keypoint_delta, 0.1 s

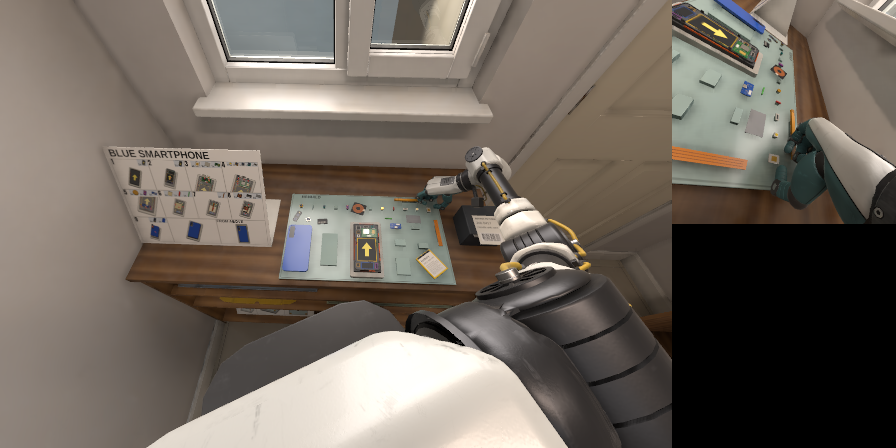R 326 683 503, -1 100 1, -93 -1 36, 10, tips 18 29 107, 17 65 108, 7 44 74, -10 40 66, -21 39 59. Base. Camera 708, 0 85 53, 100 0 0

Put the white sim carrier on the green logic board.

R499502496496500502504500499t500500500i500500500m500500499r500501500l500500500 B500500500
